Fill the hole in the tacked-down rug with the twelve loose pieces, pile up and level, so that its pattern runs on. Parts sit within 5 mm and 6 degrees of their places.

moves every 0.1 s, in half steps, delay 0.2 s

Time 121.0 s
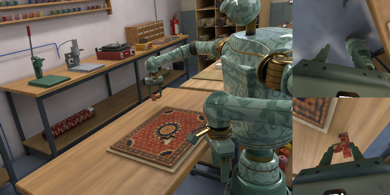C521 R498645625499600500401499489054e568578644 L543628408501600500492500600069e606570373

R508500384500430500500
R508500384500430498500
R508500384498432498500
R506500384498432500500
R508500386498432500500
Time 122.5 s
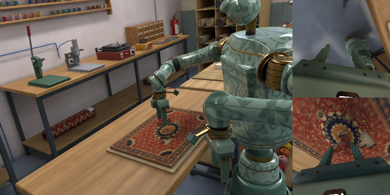C521 R504645535500600500541500409054e529591603 L543628408501600500492500600069e606570373

R505530434498450502500
R503526462498466502500
R501518484498484500500
R498510498500496500500
hold
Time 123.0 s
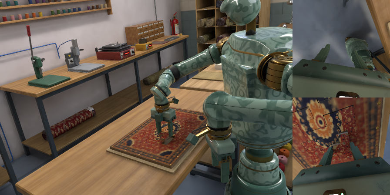C521 R506651514500600500580500440054e525598584 L543628408501600500492500600069e606570373

hold
hold
R502498500
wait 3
R502504502
R504508502500500502500
R504508502
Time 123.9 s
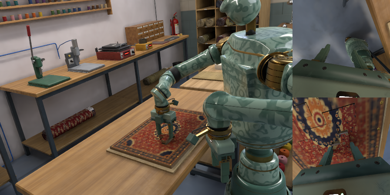C521 R506652513500600500581500442054e526599583 L543628408501600500492500600069e606570373

R502506502
R502506502
R502508500
R500510500
R500512500
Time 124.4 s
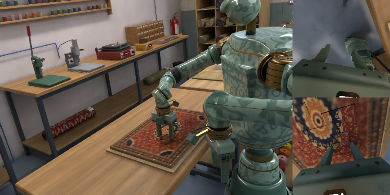C521 R506655514499600500581501442054e526600584 L543628408501600500492500600069e606570373

hold
hold
hold
R500500500500500500515
hold
